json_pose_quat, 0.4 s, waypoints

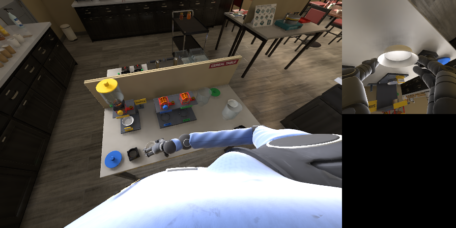R 429 46 69, 39 45 -80, -52 83 21, 94, tips 0 -63 176, 15 57 178, -15 49 178. Base. Head -15 56. Camera 123 -25 928, 54 -14 -83, -26 -97 0
{"arm": {"position": [0.429, 0.046, 0.069], "rotation": [0.259, -0.230, 0.921, 0.178], "gripper": 0.094, "thumb": [0.000, -0.063, 0.176], "index": [0.015, 0.057, 0.178], "middle": [-0.015, 0.049, 0.178]}, "base": [0.000, 0.000, 0.000], "head": [-0.261, 0.977]}

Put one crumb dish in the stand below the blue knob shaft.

{"arm": {"position": [0.460, 0.008, 0.087], "rotation": [0.217, -0.119, 0.959, 0.142], "gripper": 0.079, "thumb": [0.000, -0.061, 0.176], "index": [0.015, 0.051, 0.178]}}
